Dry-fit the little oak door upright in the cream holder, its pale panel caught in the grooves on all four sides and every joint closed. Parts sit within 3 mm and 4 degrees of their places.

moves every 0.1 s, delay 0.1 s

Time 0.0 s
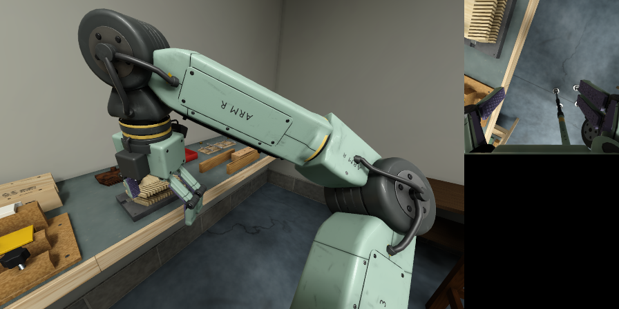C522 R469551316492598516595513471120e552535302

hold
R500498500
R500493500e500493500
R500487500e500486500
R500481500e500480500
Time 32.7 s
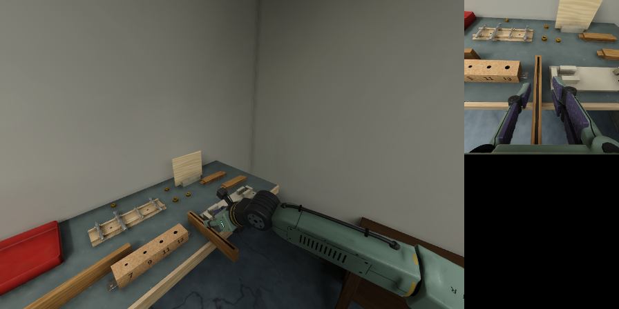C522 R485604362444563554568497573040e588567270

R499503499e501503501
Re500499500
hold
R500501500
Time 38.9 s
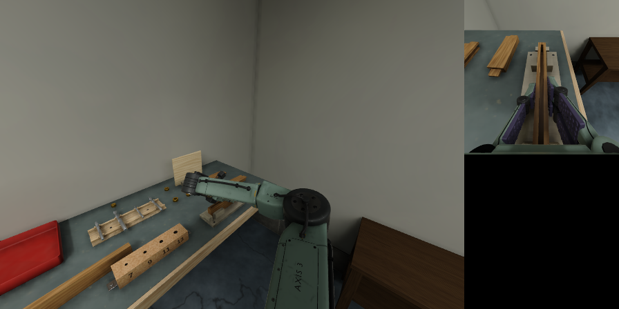C522 R500615410552562558574501433019e543567326

hold
R500501500500500500516
hold
hold
hold
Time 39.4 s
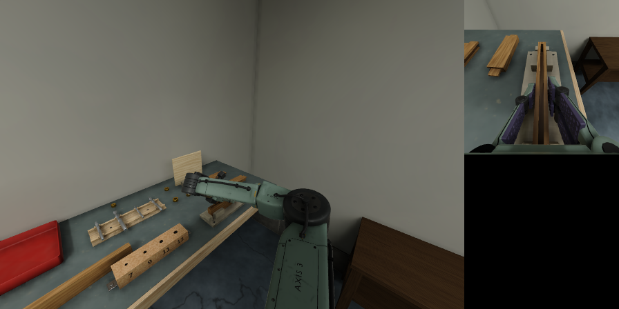C522 R500615410552563558574501433025e543567326

R500499500
hold
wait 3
R498489498
R495479495
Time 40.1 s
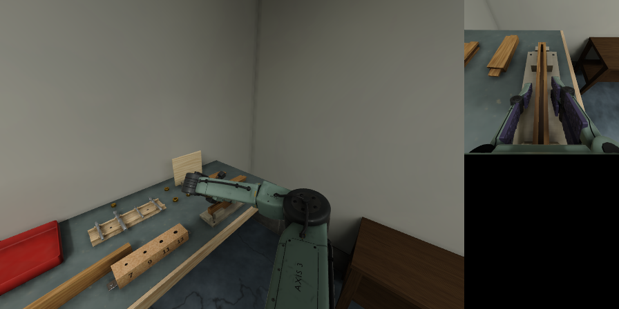C522 R500615410552562558574501433035e543567326

R494472493e497483497
R494473495500500500531
R496479499
R498485503
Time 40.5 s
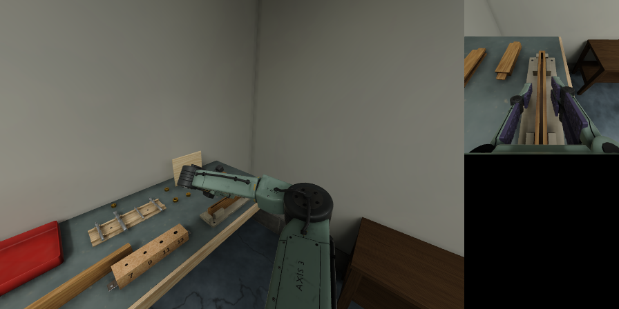C522 R498607408552562558574501433035e542562325

R499490507
R500492509
R499494509
R499493509500501500500
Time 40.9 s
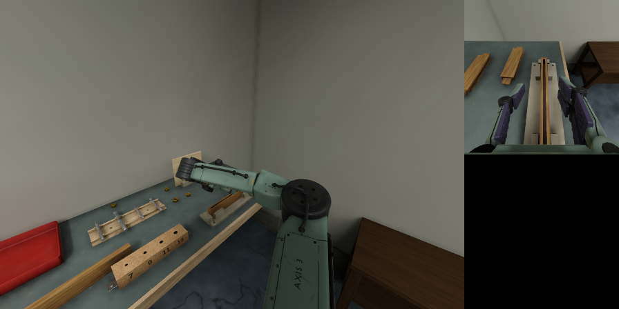C522 R497600410552563558574501433065e541560325

R499492510
R500493509
R500495506
R500498502
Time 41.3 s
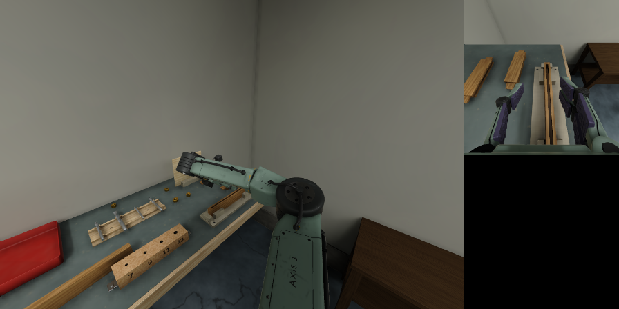C522 R497598414553563557573501432066e538559326

hold
hold
B501502500
B506508500
B513517501
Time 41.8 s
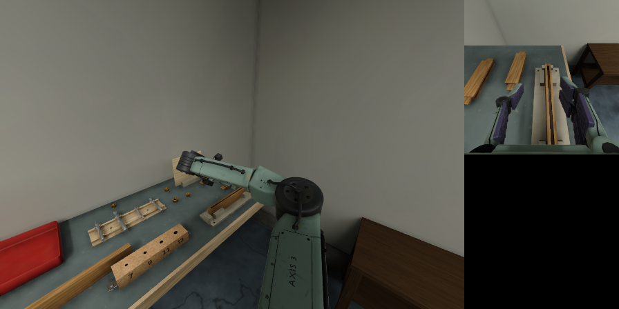C522 R497597415553563558574501432066e537559326

B520526501
B526533501
B530537501
B531539502
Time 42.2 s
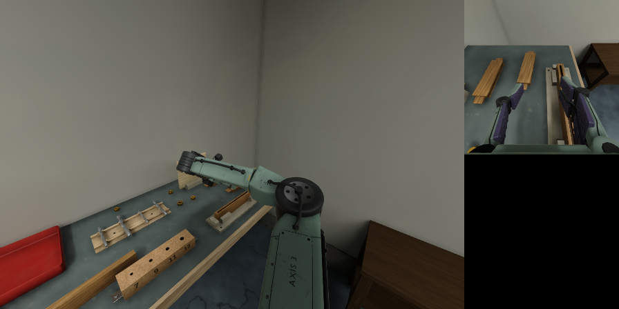C522 R497597415552563558574501432066e538559326

B529537502
B526534502
B522528501
B516520501
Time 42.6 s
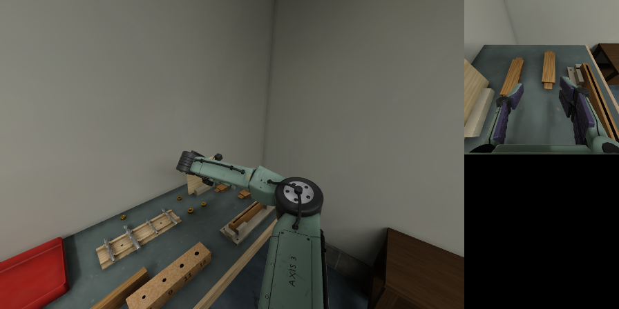C522 R497597415553563558574501432066e538559326

B509511500
hold
hold
hold
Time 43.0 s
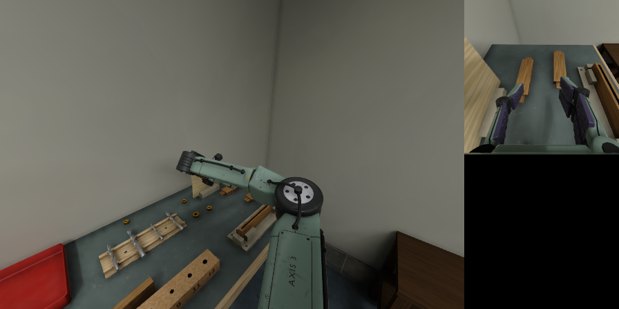C522 R497597414553563557573500432066e538559326

hold
hold
hold
hold
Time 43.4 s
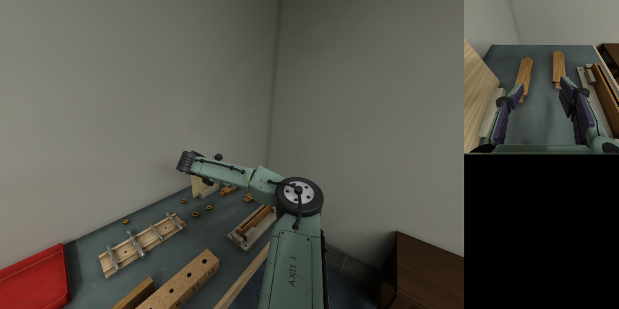C522 R497597415553563558574501432066e538559326

R503503516500502500500
R506506534500503500500
R508510547500503500500
R509512550500502500500
R507517544500502500500
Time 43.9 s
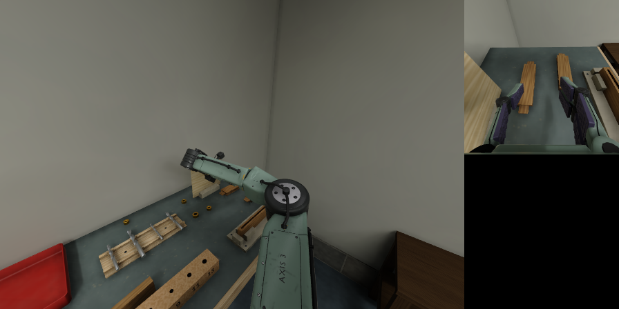C522 R499599426554563555571500430066e531563330

R503522535
R499522523
R498516513501500499500e487508504
R499508506
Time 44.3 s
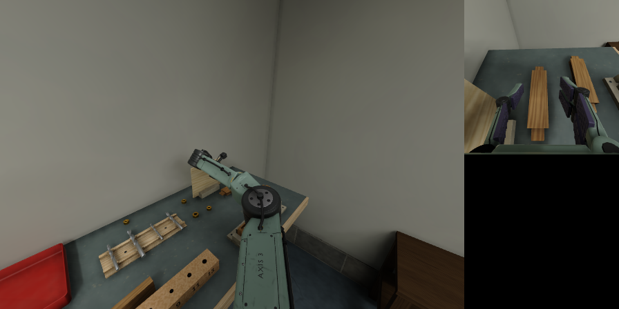C522 R501607441556564553569500428066e520571335

hold
hold
hold
R501509502
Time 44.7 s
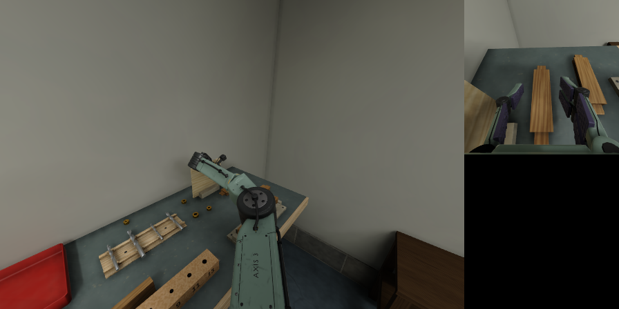C522 R500609442556563554569500428066e518572335

R503518504
R505524505
R505522504
R504517503
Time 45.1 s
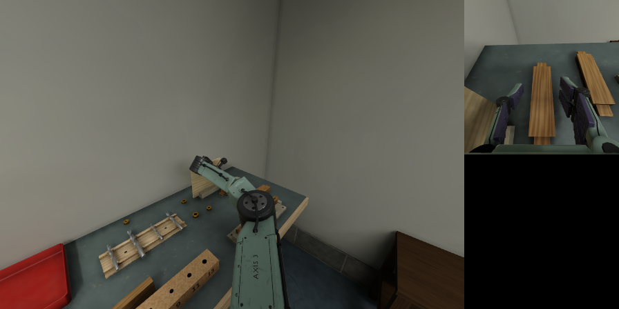C522 R502615443556563554569500428066e518575336

R504512502500499501500
R502506501
R501502500
R499501500500500500500
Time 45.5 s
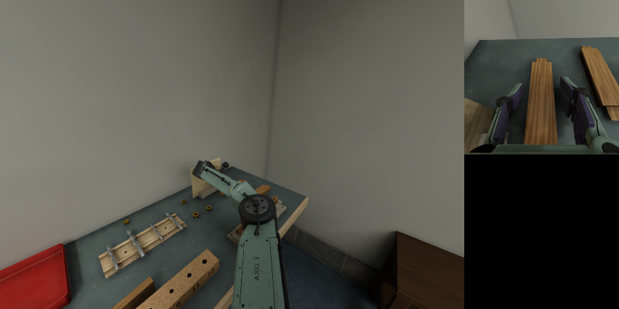C522 R503621444555563554570500428066e519578336

R499500500500500500460
R500500500500500500460
R500500500500500500460
R500500500500500500460
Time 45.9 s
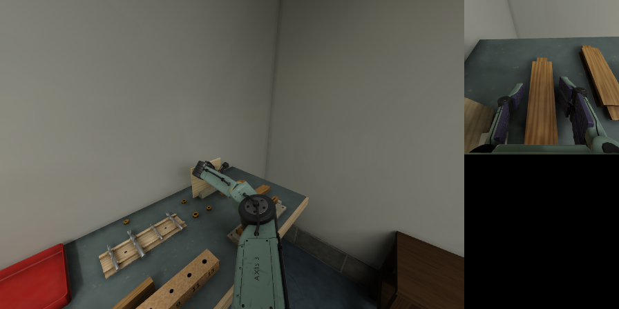C522 R503621444555563554570500428059e519578336

R500500500500500500460
R500500500500500500460
R500500500500500500490
R500500500500500500490
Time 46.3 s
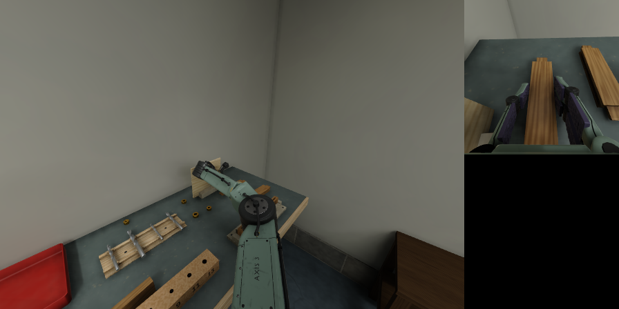C522 R503621444555563554570500428045e519578336

R500500500500500500490
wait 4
R500486500500502501500
R501471499500504504500
R503458496501507508500e497478497
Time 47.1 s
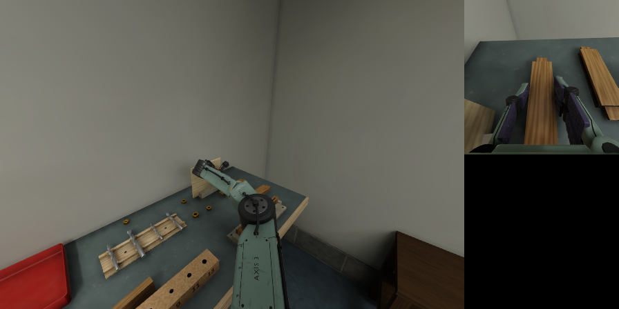C522 R503617444556564553568501427044e518577336

R507455494502509511500
R511457490501511513500
R515462486501512514500
R519469483502512515500
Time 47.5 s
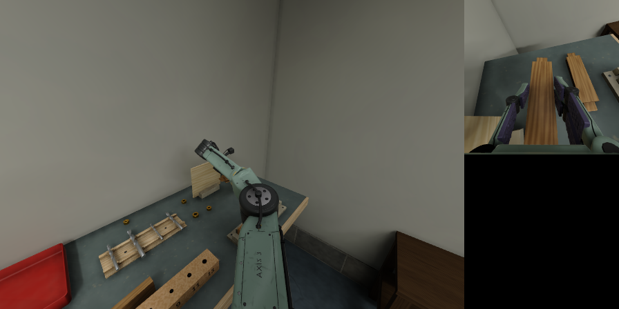C522 R506600441551572547557513419044e518569334

R522475481502512515500
R524480479501512516500
R525483477500511516500e531490487
R526486477501511516500e533492487
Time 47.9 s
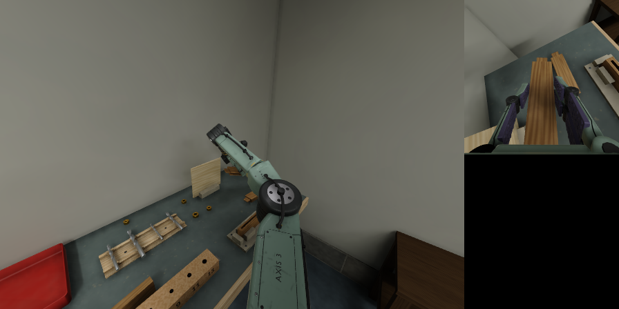C522 R515590433541581541538526411044e528563331

R525488477501511516500e533496486
R524491479501511516500e531499486
R523493480500511516500
R522493481500511516500
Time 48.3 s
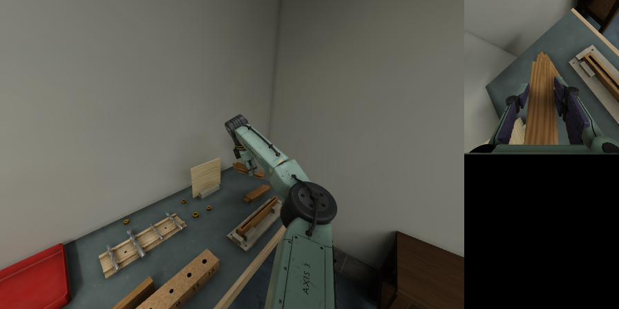C522 R525585424528588537517534407044e542561325

R520494482500510517500
R518494483500510517500
R517495484500510517500
R516495486500510516500
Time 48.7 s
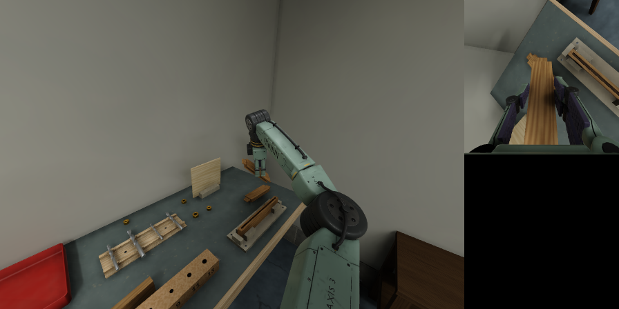C522 R533582417511593535495535407044e553563319

R515496487501510516500
R514497488500510517500e518508487
R514498488500510517500e518509487
R513499489500510516500e517511487
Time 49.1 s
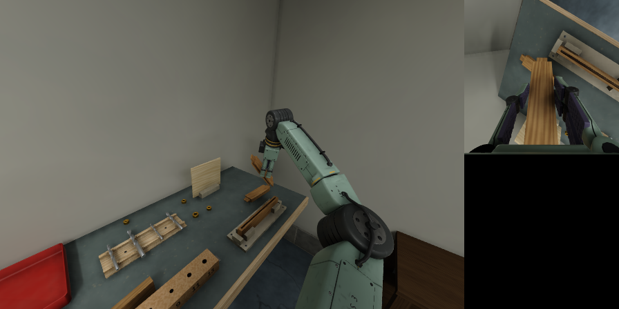C522 R540580411494594535473532409044e561567314

R512500489500510516500
R512501489500510517500
R512501489500510517500
R512502490499509517500
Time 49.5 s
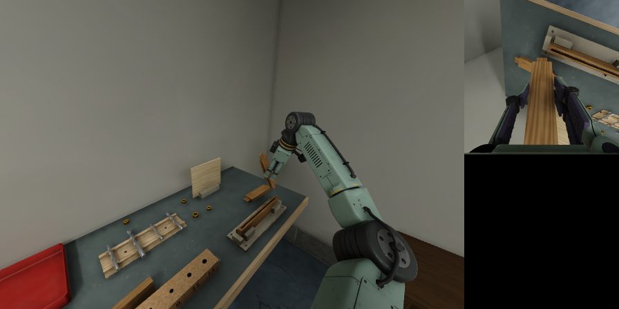C522 R545581407478590537454524415044e568572309

R512503490499509517500
R512504490499510517500
R511505490500510516500
R509506491500508514500e512520486
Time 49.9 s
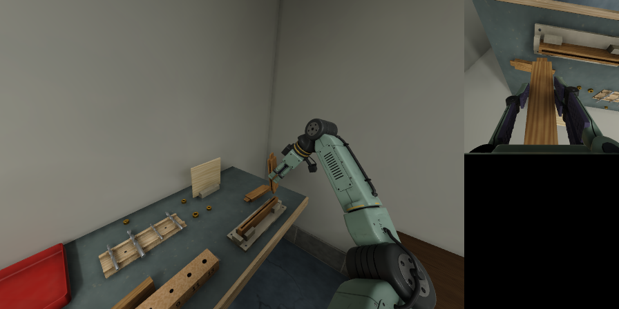C522 R550582402462583541438510422044e574581303

R507507493500506511500e510515488
R504509497500503507500
R501511499
R500509500
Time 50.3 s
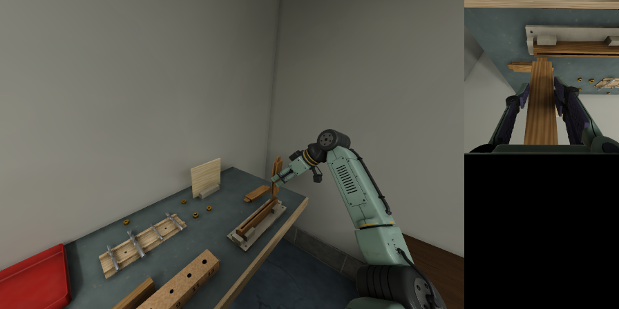C522 R552586400454577544432501427044e578588298

hold
hold
hold
R501504500499500500500
R501509500499500499500
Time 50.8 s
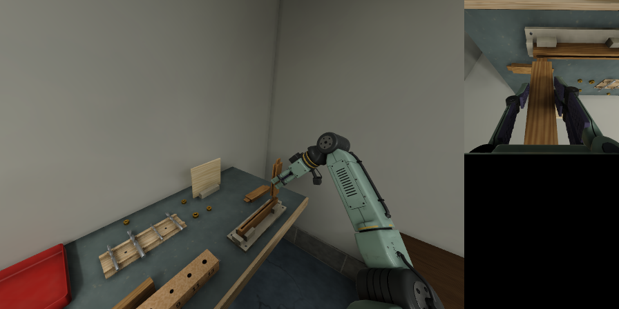C522 R552587400454577544432501427044e578590298

R500513500
R500514500
R500512500
R500508500
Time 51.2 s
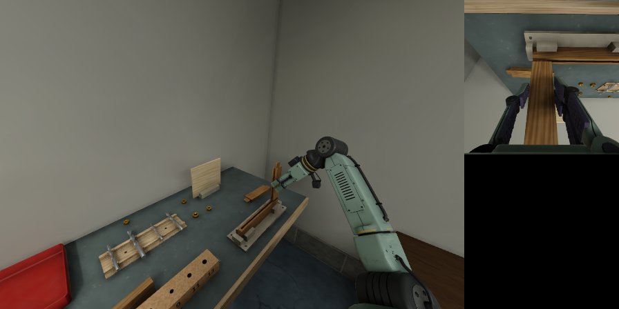C522 R552592400455578543432501427044e578593298

R500504499
hold
R500501500
hold
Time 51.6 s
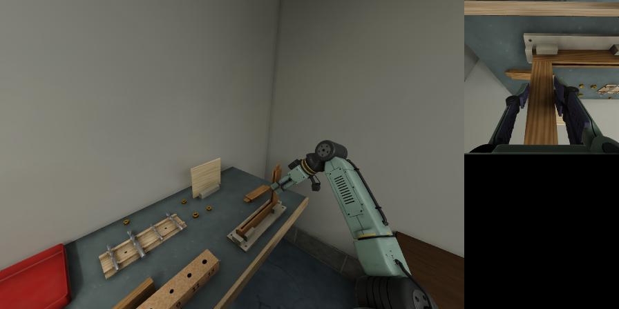C522 R552594400455578544432501427044e578595297

R500501500500500500517
hold
R500500500
hold
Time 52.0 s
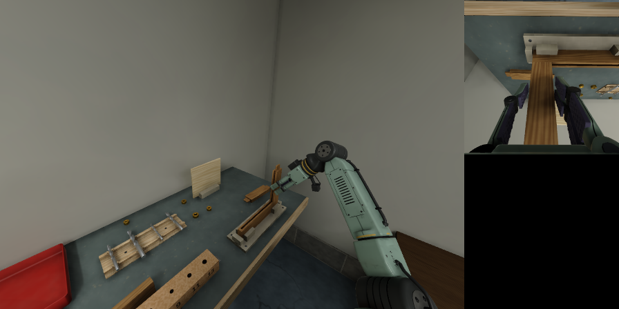C522 R552594400454578543432501427052e578595297

R500499500
hold
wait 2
R508496493
R515492485500500499500
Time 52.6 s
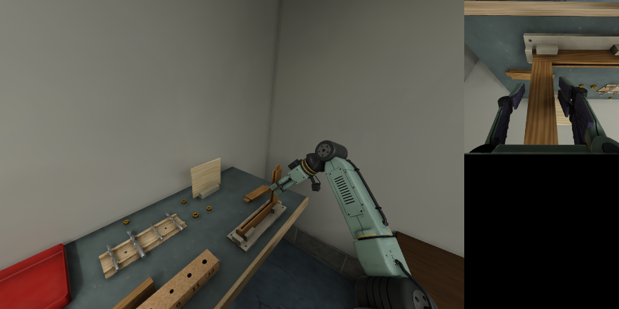C522 R552594400454578543432501427062e578595297

R518490483500498496500
R514492485499494492500e505486493
R508496490499491488500e502483498
R504499493499489485500e500484502
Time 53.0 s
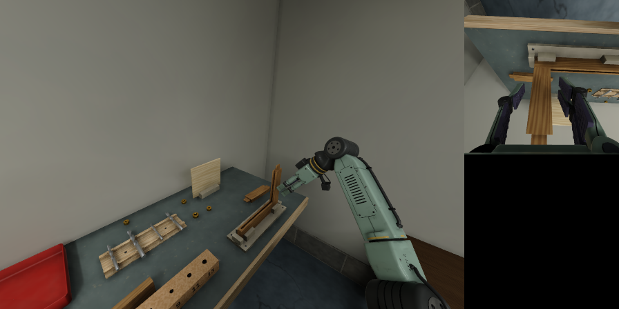C522 R558590394457580542435504424062e581592294

R500500494499488484500e499482501
R500501492499489483504e500484500
R499500490499489483500
R498499489500488484500
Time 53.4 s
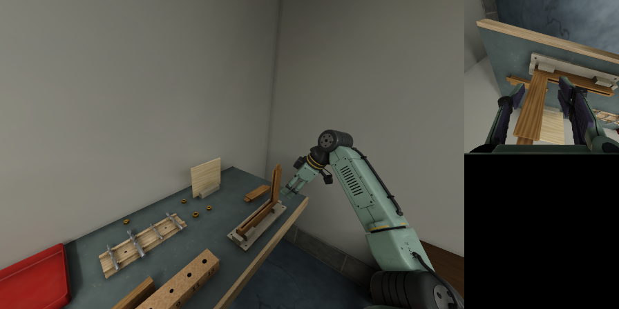C522 R559590391470589535450517415062e581585293

R496498488500488484500e504480490
R495498487500489484500e505477487
R492496485500489484500
R488495485500489484500e502481490
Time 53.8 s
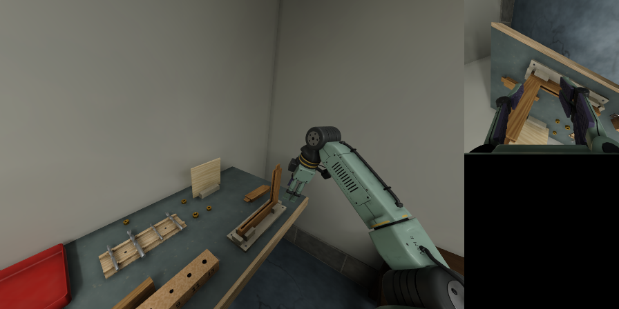C522 R558590386487594532470526408066e582578290

R484493487500489484500e500473490
R480491488500489484500e496471496
R474489494499489484500e491475505
R469487501500489484500e485476515
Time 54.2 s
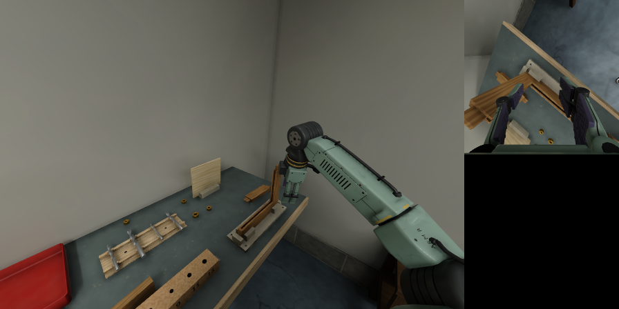C522 R552587380504595531491531405066e582568287

R466487512500489484500e479476523
R466490521500489484500e474477528
R468494530500489483500
R473500534501489483500
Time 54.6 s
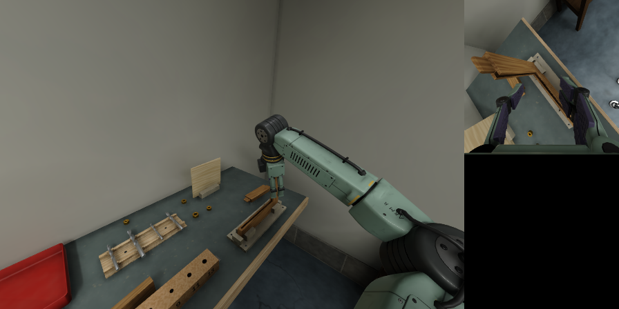C522 R538582384521592533514531406066e574558295

R479506538501489483500
R485511539501490484500e473502529
R490517539501490484500
R494521538502489483500
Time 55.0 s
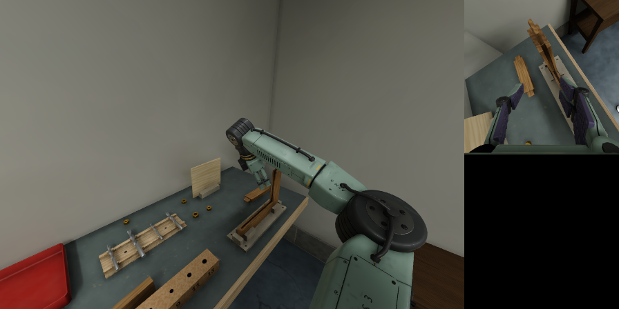C522 R529584399537585537535525410066e561555308

R498525537502489483500
R502528535502490483500
R506532534501490483500
R507533532501489484500e490512512
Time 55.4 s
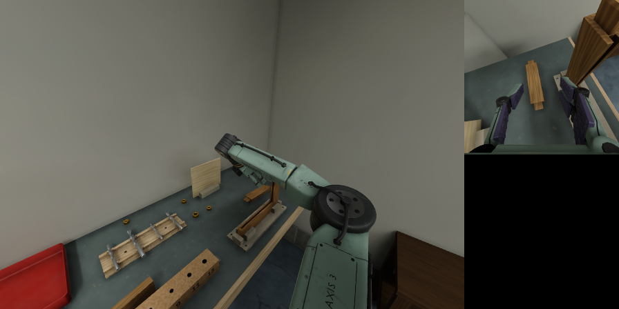C522 R528593414550574545552515416066e553559317

R508531528501490485500
R508526521501492488500
R506520515501495491500
R504514510501496494500
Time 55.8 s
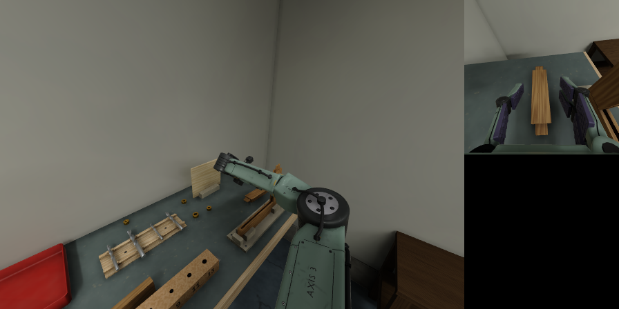C522 R531605426559562552565503424066e549564322

R502507504
hold
R501500500
hold
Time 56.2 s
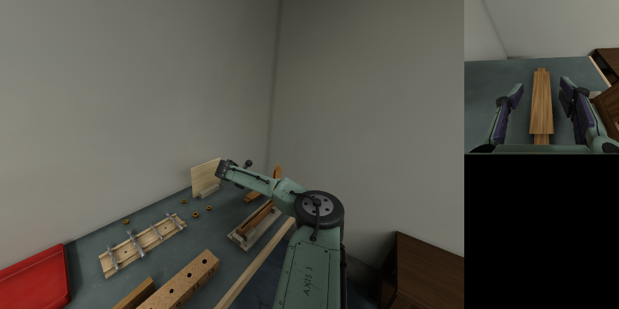C522 R532609428560558555568500426066e549566322

R500502501
R502509502
R504518503
R505523504
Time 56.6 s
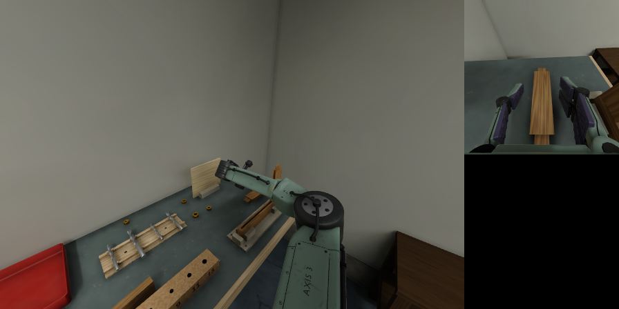C522 R532610429560558555568500426066e549567323

R505522505
R504518504
R503513502
R501507501
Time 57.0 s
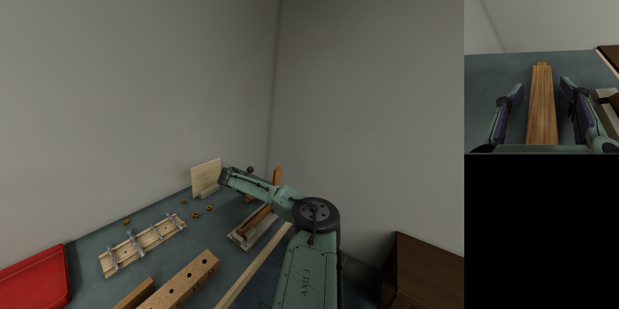C522 R534619431560558555567500426066e549572324

hold
R500500500
R500500500500500501460
R500500500500500501460
